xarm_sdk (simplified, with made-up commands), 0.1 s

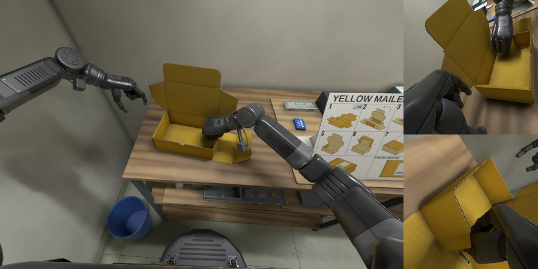R 506 -25 839, 28 6 -96, 6 100 8, 0, tips 18 43 123, 18 57 127, 5 52 124, -13 50 120, -27 52 109. L 549 270 971, -5 -17 -98, -45 89 -13, 40, tips 15 -9 124, 15 -84 125, 6 -43 74, -10 -40 66, -21 -39 60. Base. Head 2 50. Camera 77 4 1402, 62 2 -79, 3 -100 0
right.set_servo_cartesian([505.9, -24.8, 838.7, 175.4, 16.0, 175.5])
right.set_gripper_position(0)
right.move_thumb(17.5, 43.0, 123.4)
right.move_index(18.2, 57.1, 126.5)
right.move_middle(4.7, 51.6, 124.1)
right.move_ring(-12.6, 49.7, 120.4)
right.move_little(-26.9, 52.0, 108.9)
left.set_servo_cartesian([548.5, 269.9, 971.1, -172.2, -7.0, -154.2])
left.set_gripper_position(352)
left.move_thumb(15.0, -9.0, 124.3)
left.move_index(15.2, -84.1, 125.2)
left.move_middle(6.3, -43.5, 74.1)
left.move_ring(-9.8, -40.3, 66.1)
left.move_little(-21.0, -39.0, 59.7)
base.move(0.0, 0.0, 0.0)
head.move(1.7, 50.5)

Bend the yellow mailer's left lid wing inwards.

right.set_servo_cartesian([502.6, -28.9, 817.1, 177.4, 14.8, 176.4])
right.move_thumb(17.7, 61.8, 115.0)
right.move_index(20.0, 39.2, 120.1)
right.move_middle(4.9, 48.6, 123.1)
right.move_ring(-11.9, 49.8, 120.2)
left.set_servo_cartesian([561.1, 280.6, 976.6, -170.7, -9.5, -145.4])
left.set_gripper_position(351)
left.move_thumb(15.0, -9.1, 124.3)
left.move_index(15.1, -84.0, 125.2)
left.move_middle(6.3, -43.3, 73.6)
left.move_ring(-9.8, -40.4, 66.2)
left.move_little(-20.8, -39.0, 59.8)
